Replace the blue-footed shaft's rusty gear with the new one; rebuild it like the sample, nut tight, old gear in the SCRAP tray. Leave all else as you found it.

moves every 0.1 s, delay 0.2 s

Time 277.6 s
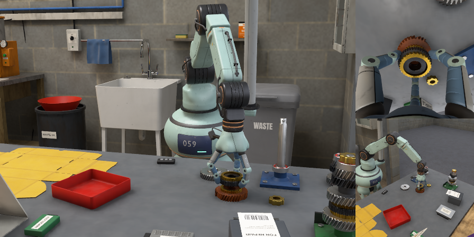C512 R536608532500600500600500510063t500461646i534520646m466521646e527494601

R459496520500506500500
R453501523501506500500
R454502522501507500500
R462506519500506500500
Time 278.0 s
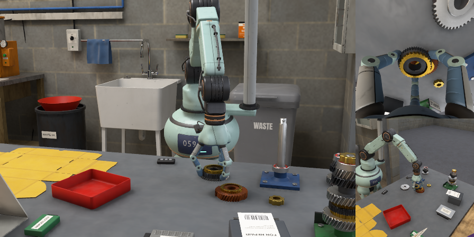C512 R522605539500600500600500501063t500461646i534520646m466521646e520487605

R472508514500505500500
R485512508
R495514503500502501500
R500514501
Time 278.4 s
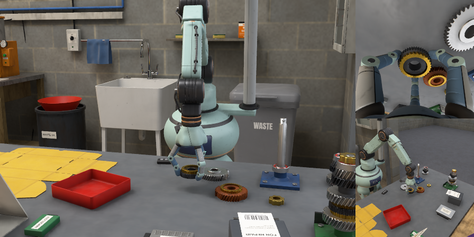C512 R507608546501600500600499492063t500461646i534520646m466521646e512484608

R501512500500501500500
R500511500
R500510500
R500505500
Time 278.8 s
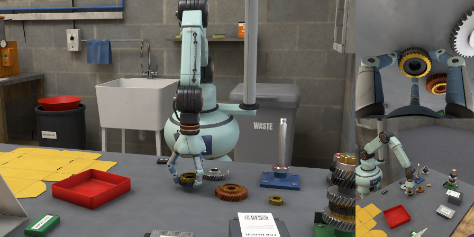C512 R506614546500600500600500491063t500461646i534520646m466521646e511488605

R500501501
hold
hold
R500500500t500530488i462478480m537476480
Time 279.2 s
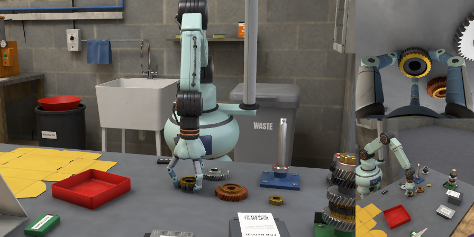C512 R506617546500600500600500491063t500461646i534520646m466521646e511490604

Rt500511497i486492496m514491496
Rt500499500i501500500m499500500
Rt500497500i502502500m497502500
Rt500496500i504503500m496502500
Rt500490500i509506500m491505500
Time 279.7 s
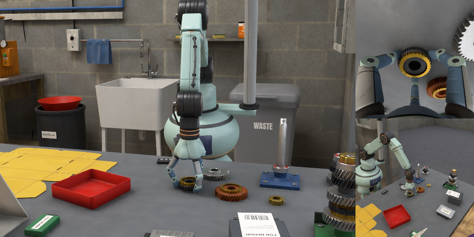C512 R506618546500600500600500491064t500459646i534520646m465521646e511490604

Rt500490500i509505500m492504500
Rt500494500i506503500m495503500
hold
hold
